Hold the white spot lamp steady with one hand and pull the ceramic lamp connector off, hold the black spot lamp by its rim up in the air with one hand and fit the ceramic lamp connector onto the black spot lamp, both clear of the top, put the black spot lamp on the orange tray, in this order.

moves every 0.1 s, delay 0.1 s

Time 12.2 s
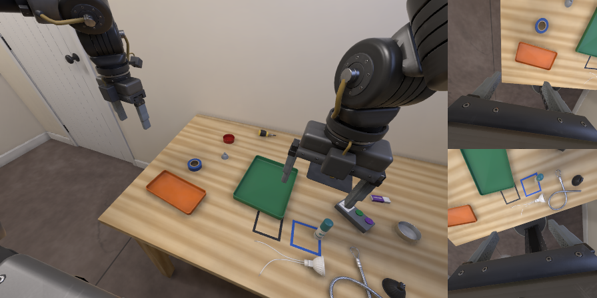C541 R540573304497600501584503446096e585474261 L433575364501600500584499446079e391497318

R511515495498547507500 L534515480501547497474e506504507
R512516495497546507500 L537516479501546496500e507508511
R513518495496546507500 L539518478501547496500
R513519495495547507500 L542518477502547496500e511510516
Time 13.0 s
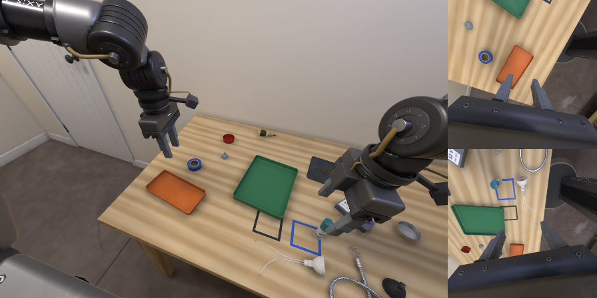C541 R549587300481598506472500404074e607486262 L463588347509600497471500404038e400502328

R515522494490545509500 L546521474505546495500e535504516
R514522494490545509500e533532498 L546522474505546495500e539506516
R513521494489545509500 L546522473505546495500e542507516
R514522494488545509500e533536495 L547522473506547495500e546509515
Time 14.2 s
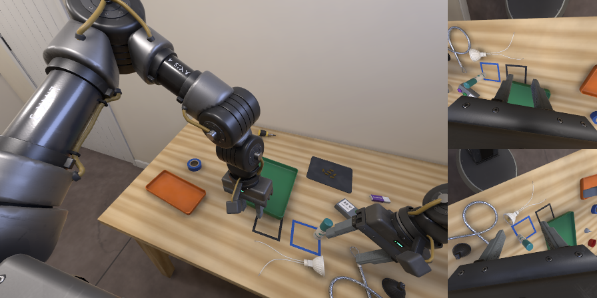C541 R566615293457589513435460564074e644531251 L520616314521598494429520567038e460516340

R510524495481541512500e515530479 L545525475510545493500
R509525495480541512500e512534480 L544525475511546493500
R509525495479540512500 L542526477511545494500
R506522497481535511500 L536524480510539494500
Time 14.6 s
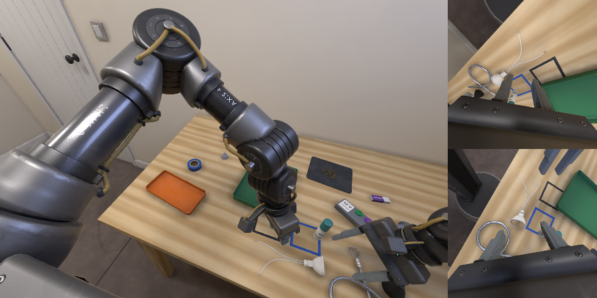C541 R570624291451586515480472594074e649540245 L536625305525597492476514596038e475522336

R504519498483529510500 L529521485509533495500
R500516499487521507500 L520517489506524496500
R499513500491514505500 L513513493504516497500
R497509501496507502500 L508509496502507498500e505514501
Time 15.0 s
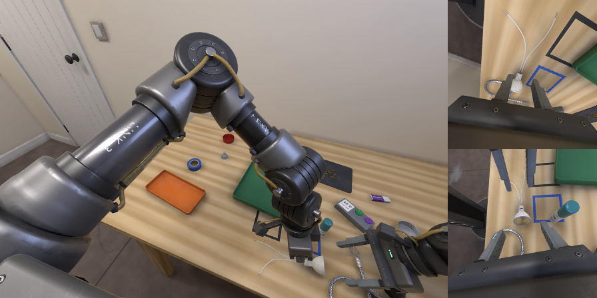C541 R572632290446583516523496597074e651548240 L548634298527596492523502597038e488529331

R498506501 L504506499e501514504
R498503501500500500500 L501503500
hold
L500500500500500500500
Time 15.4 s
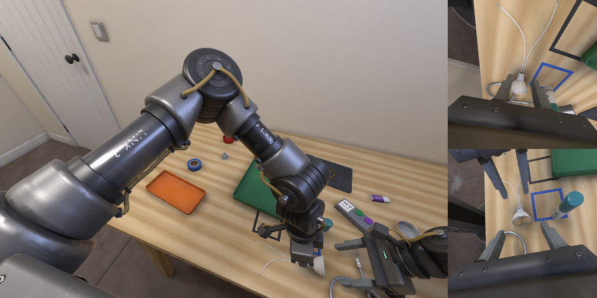C541 R571635290445582517529500596074e651551241 L550637297528596492529500596038e489534332

hold
hold
hold
R492508501500501500500 L503510498
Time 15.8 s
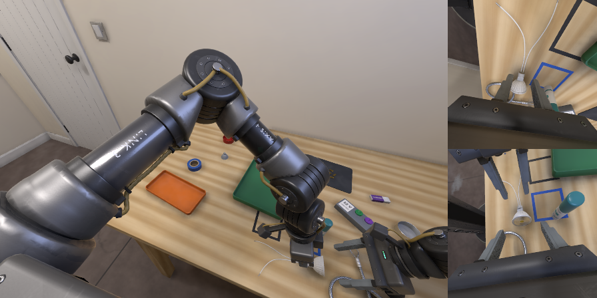C541 R571635290445582517529500596074e651551241 L550637297528596492529500596038e489534332

R486517502500501500492 L506520497500500500492e506524501
R483523504 L507526496e505535503
R486521505500500500486 L507523498500500500490e502536504
R489516504 L505518498
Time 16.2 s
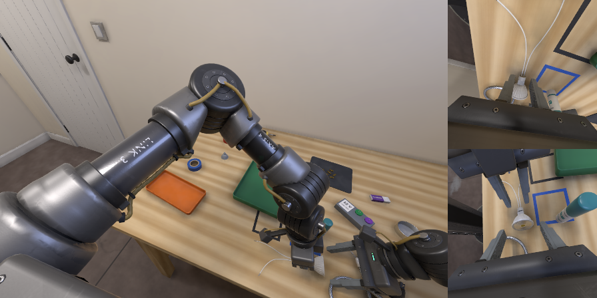C541 R567640291445582517530500595066e649554247 L552643296528596492529500596030e491542332

R492510502 L503512499
R496506500 L501507499
hold
L500500500
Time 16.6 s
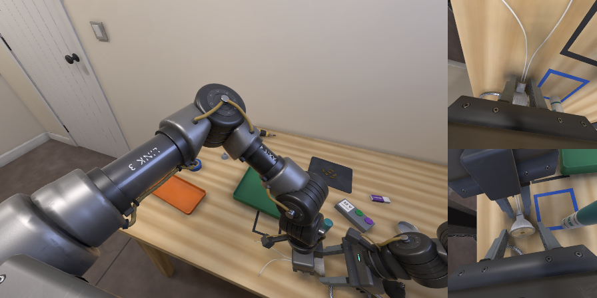C541 R563646292445582517530500595060e647558251 L554649295528596491529500596026e492549332

R499499500500500500460 L500499500500500500474
R499499500500500500460
R500500500500500500460
R500500500500500500490
